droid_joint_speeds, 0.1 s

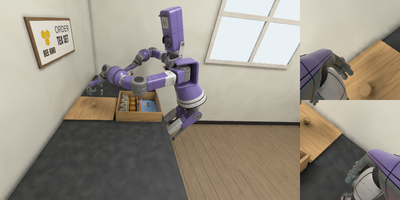R joints 116 72 -91 138 53 -74 70, 442 -209 162, 0 0 -100, 100 4 0, 21, tips 15 29 124, 21 65 126, 4 66 125, -12 66 121. L joints 106 26 -77 77 50 -70 51, 670 82 136, -1 1 -100, -100 5 1, 60, tips 15 -10 125, 24 -85 126, 6 -84 126, -10 -40 66. Torso joints 407. Base. Camera 401 1056 648, -13 -86 -49, -99 10 10

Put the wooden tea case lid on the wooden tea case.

[0.01, 0.00, 0.01, 0.06, -0.01, -0.05, 0.04, 0.77, 0.000, 0.000, 0.000, 0.000, 0.000, 0.000, 0.000, 0.000, 0.000, 0.000, 0.000, 0.000, 0.00, 0.05, 0.01, 0.09, -0.01, -0.02, 0.03, 0.37, 0.000, 0.000, 0.000, 0.000, 0.000, 0.000, 0.000, 0.000, 0.000, 0.000, 0.000, 0.000, 0.000, 0.040, -0.009, 0.00]
